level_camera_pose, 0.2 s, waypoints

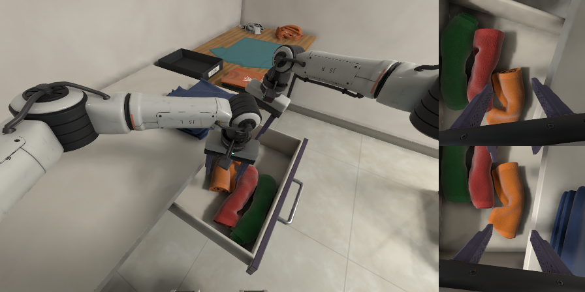R 97 431 456, -28 96 3, -82 -26 51, 79. L 11 472 303, -14 99 9, -97 -15 17, 83. Base. Head 0 49. Camera 1284, 0 75 66, 100 0 0
R524608364472596503418474551079 L503618326486599509403485517083 B500500500 E500500

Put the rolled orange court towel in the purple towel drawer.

L503621327486599509403485517080
